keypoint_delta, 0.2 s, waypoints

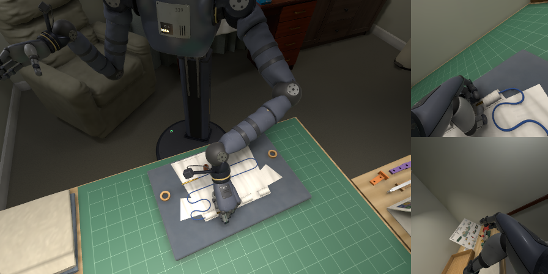R -540 416 554, 16 19 -97, -97 -12 -19, 96, tips 15 -12 123, 21 106 124, 4 106 125, -13 107 122, -28 104 102. L 47 793 290, -9 100 -4, -39 0 92, 7, tips 17 -31 106, 18 -63 108, 6 -44 74, -10 -40 66, -21 -39 60. Base. Camera 817, 0 79 61, 100 0 0

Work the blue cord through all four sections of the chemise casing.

R500500500 L501502496497500504501500496t500500500i500500500m500500499l500499499 B500500500
